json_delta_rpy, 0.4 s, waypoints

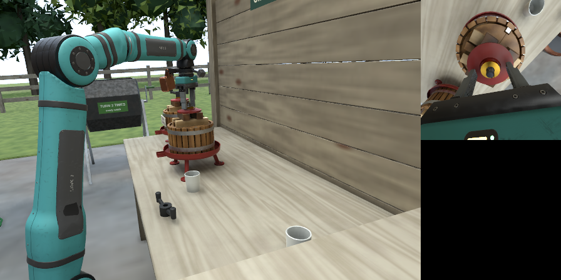R 692 272 290, 0 0 -100, -91 -42 0, 64. Camera 2 -716 457, 61 75 -26, 77 -64 -5

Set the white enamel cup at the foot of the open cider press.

{"arm": {"position": {"x": 1.4, "y": -3.1, "z": 18.4}, "rotation": {"roll": -0.3, "pitch": -0.4, "yaw": 0.0}}}
